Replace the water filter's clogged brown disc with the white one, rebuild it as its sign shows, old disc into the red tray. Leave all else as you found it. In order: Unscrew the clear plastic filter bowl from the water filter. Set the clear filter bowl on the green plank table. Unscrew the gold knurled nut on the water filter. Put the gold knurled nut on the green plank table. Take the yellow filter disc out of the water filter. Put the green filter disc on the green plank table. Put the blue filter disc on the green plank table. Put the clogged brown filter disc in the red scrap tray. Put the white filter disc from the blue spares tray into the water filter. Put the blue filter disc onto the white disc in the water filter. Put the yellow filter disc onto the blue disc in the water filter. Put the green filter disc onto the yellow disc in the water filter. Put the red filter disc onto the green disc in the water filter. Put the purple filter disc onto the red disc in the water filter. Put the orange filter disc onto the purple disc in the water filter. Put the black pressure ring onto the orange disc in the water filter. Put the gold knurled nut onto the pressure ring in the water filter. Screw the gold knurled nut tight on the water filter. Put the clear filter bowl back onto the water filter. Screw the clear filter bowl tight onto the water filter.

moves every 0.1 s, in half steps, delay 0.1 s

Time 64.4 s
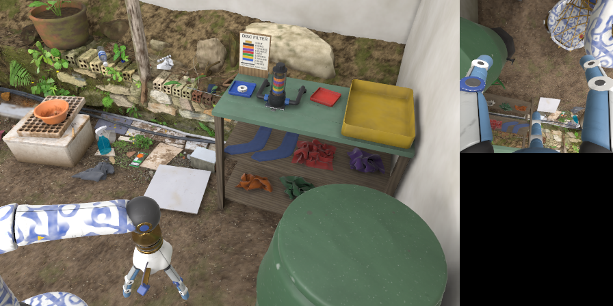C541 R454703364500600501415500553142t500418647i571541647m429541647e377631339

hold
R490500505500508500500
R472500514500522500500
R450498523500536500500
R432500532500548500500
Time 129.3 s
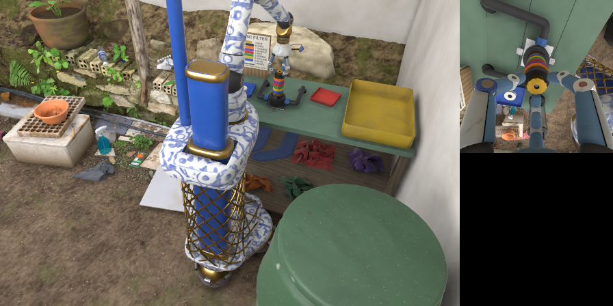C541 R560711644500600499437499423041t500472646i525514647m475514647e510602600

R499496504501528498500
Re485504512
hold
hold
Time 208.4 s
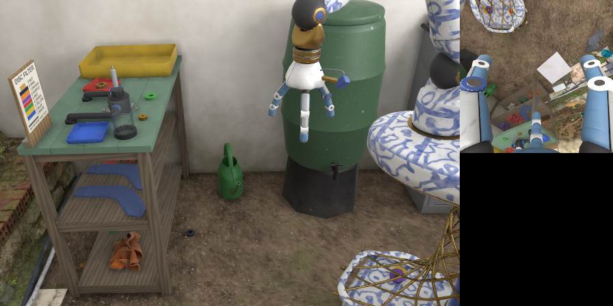C532 R538616469500600500409500458142t500418647i571541647m429541647e607523500

R507500556500516500500
R512498585498522499500
R513498604500528500500
R514500612500530500500
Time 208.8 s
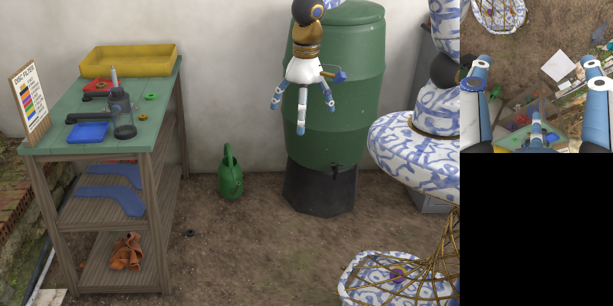C532 R539616483500600500405500470142t500418647i571541647m429541647e612521505

R514500615500530500500
R512498614500530500500
R514500612501532498500
R518500613503532500500
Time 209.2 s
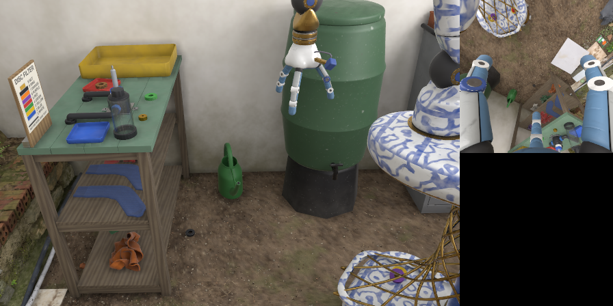C532 R542616508500600499400500493142t500418647i571541647m429541647e616520509

R521500613503532500500
R528498611501532498500
R533500607500532500500
R543500605502534501500
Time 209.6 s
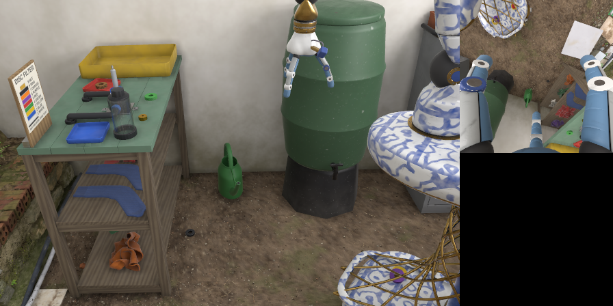C532 R547616532500600499402500517142t500418647i571541647m429541647e619519514

R552498602503536500500
R560498595501536498500
R566500590501536498500
R576500585501534498500
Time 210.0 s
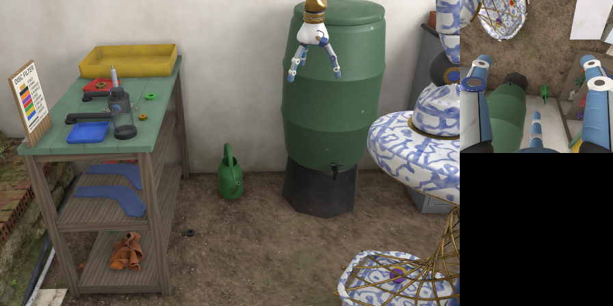C532 R558616554500600499410500543142t500418647i571541647m429541647e622519517

R582500580501534498500
R587500574502534501500
R592500567500534500500
R596498562501534498500
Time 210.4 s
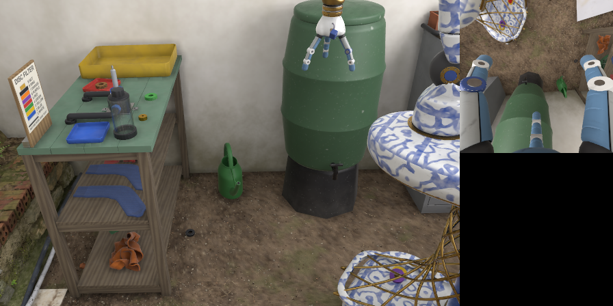C532 R577616571499600499424500565142t500418647i571541647m429541647e628518518

R594500561501532498500
R596500560501532498500
R597500561501534498500
R596500560501534498500
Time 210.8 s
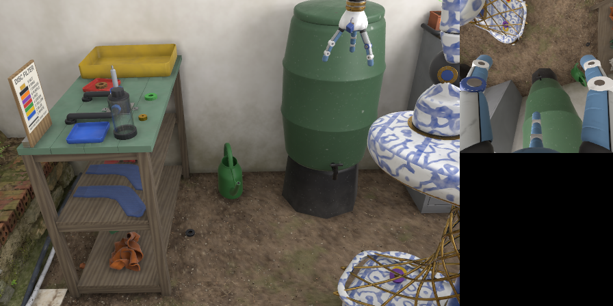C532 R598616585499600500443500582142t500418647i571541647m429541647e631518520

R591500559501530498500
R576500549501526498500
R556500536501520498500
R531498519501510498500
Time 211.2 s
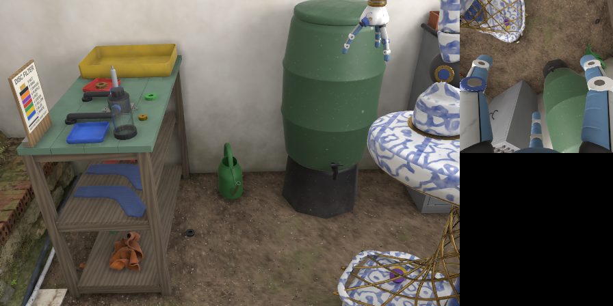C532 R616616596499600500462500592142t500418647i571541647m429541647e631519525

hold
R500500500
hold
hold
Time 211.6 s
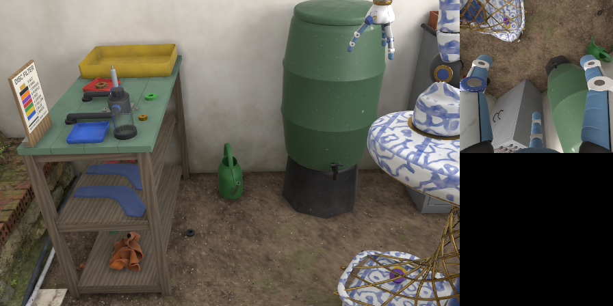C532 R618616598500600500464500593142t500418647i571541647m429541647e631519525

hold
R504518501500528500500
R510540500500556500500
R514556501500578500500
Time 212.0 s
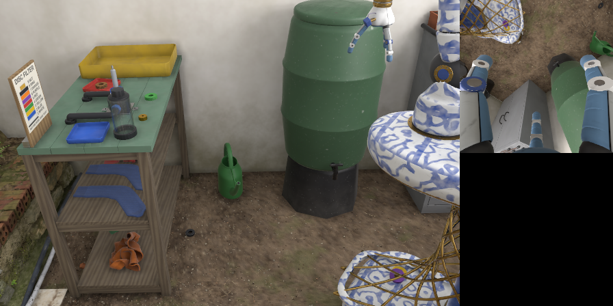C532 R619620598500600500484500599142t500418647i571541647m429541647e630519527

R518562499500590500500
R517558498500584500500
R513546500500568500500e474510520
R507526498500538500500
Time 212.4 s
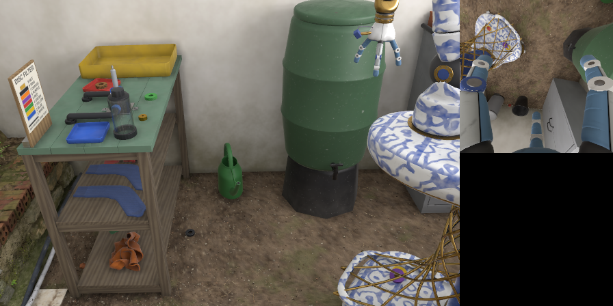C532 R623632598500600499543501590142t500418647i571541647m429541647e624522533

hold
R500498500
hold
R500504500500502500500
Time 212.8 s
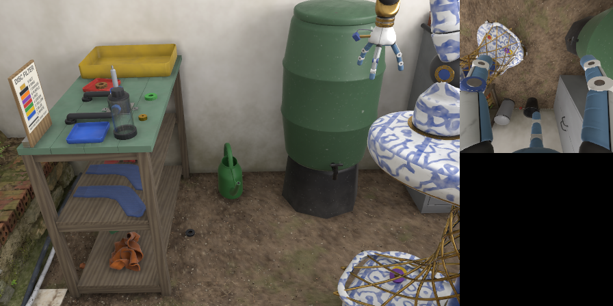C532 R623633598500600499548501588142t500418647i571541647m429541647e624522533

R500524500500510500500
R500550500503520500500
R500576500501532498500
R503594500500540500500
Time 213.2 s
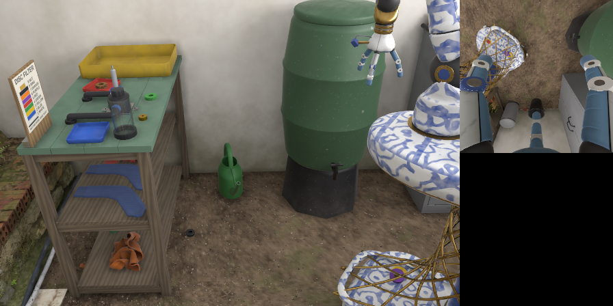C532 R623643598500600500561500580142t500418647i571541647m429541647e619525539

R503602500502542501500
R502602501502544501500
R503602500502544501500
R503602500502542501500
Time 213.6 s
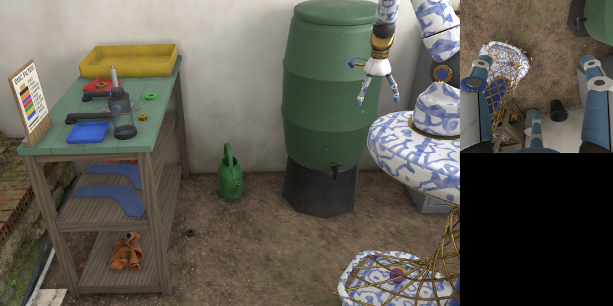C532 R624666598500600500583500556142t500418647i571541647m429541647e612536554

R503600500502542501500
R500602500502544501500
R500602500502544501500
R502602501502542501500
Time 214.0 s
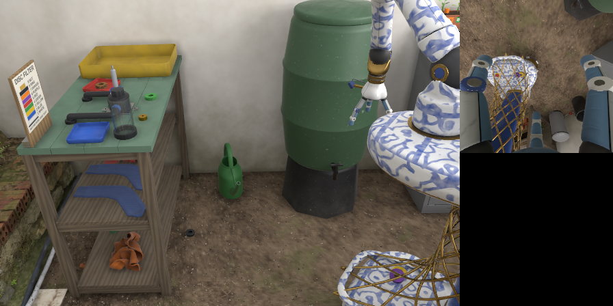C532 R624689598500600500597500526142t500418647i571541647m429541647e611551569

R503602500502542501500
R502602501502544501500
R502602501502544501500
R500596503502540501500
